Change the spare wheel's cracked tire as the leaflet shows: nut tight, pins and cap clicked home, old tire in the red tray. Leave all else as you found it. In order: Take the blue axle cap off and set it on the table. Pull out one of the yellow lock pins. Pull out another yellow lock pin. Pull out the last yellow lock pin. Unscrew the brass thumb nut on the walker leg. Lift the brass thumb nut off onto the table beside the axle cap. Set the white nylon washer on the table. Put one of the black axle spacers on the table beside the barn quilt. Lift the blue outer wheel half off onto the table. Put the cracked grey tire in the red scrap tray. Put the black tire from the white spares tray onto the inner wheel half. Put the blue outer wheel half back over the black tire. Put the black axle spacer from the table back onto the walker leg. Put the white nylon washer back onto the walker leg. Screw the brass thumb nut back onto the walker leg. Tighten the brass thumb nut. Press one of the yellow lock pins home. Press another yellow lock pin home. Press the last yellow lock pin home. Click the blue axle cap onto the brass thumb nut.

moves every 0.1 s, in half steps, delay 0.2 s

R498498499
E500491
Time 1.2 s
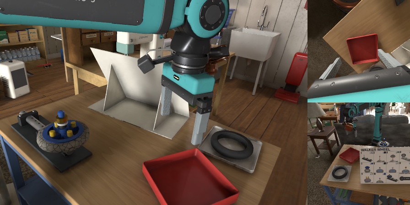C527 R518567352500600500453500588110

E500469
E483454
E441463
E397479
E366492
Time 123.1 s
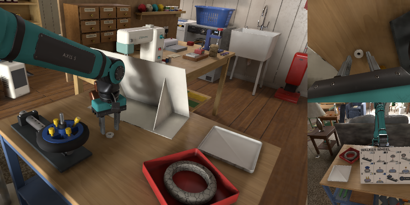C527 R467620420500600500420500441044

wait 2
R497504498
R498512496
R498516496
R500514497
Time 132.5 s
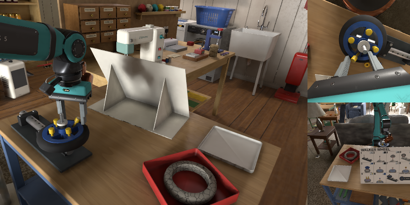C527 R444597397500600500401500511054

hold
R500496498500500500482
hold
hold
hold
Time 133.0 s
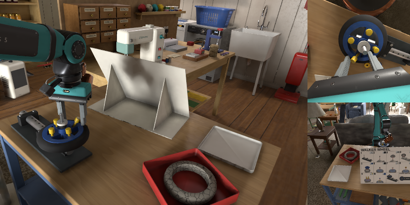C527 R444597397500600500401500511036

R498498500500500500482
R496498498
hold
hold
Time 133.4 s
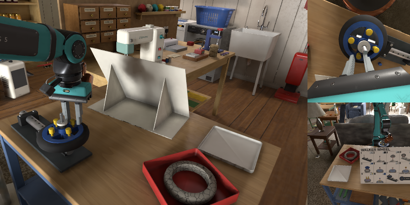C527 R444597397500600500401500511018

R498498498
hold
hold
R500498500500500500527
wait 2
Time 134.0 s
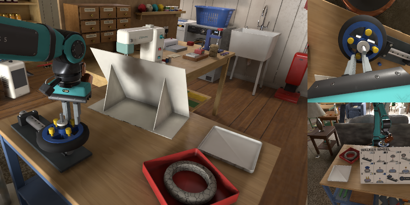C527 R443597397500600500401500510018

R498498498
hold
hold
R500474498
R498452504500498500500
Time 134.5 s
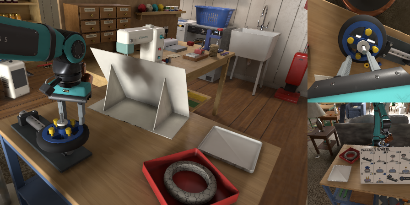C527 R443597397500600500401500510045

R496454537500490500500
R494480575500480500500
R491526605500474500500
R490562613500472500500
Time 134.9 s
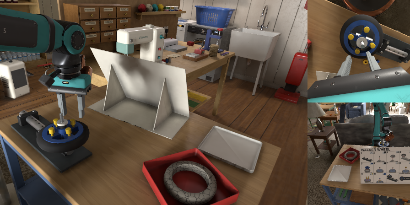C527 R443591402500600500400500506045

R492588602500474500500
R492600588502478500500
R494600562502484500500
R496590540502490500500
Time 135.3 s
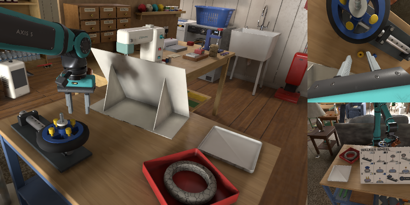C527 R442604420500600499400500490045

R498566520
R497544508
R498522502
hold
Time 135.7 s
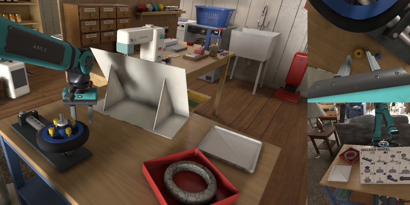C527 R441617426500600499401500486045

R500502498
hold
hold
hold
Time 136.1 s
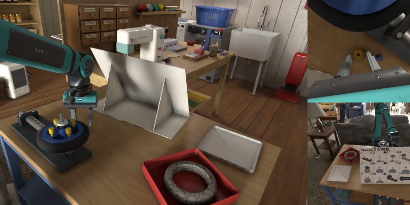C527 R441618426500600500401500486045

hold
hold
R499496496
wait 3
R501510496
R501520496
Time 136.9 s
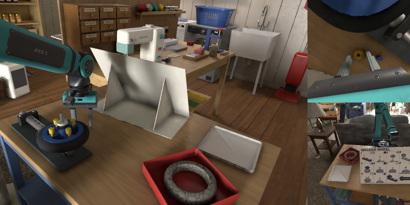C527 R441618425500600500401500486045

R501526496
R500522498
R500514498
hold
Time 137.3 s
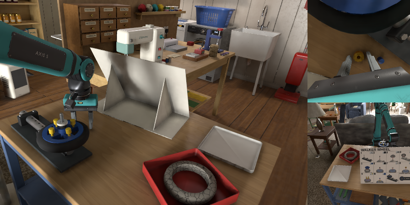C527 R441622425500600500401500486045

hold
hold
R498496498500500500460
R498496498500500500460
R498496498500500500466
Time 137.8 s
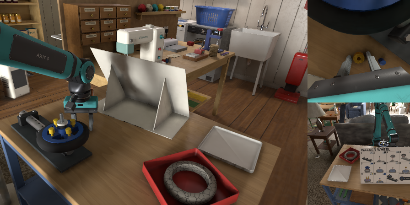C527 R442623425500600500401500486044

hold
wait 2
R500480498
R499458496500496500500
R499418490500484500500
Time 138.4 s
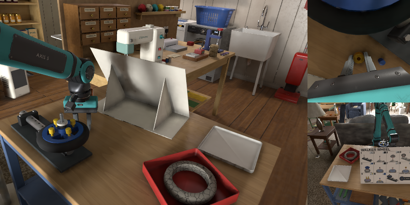C527 R441623425500600500401500486031

R497386479500464500500
R496364461500432500500
R494362445500402500500
R493378432500382500500
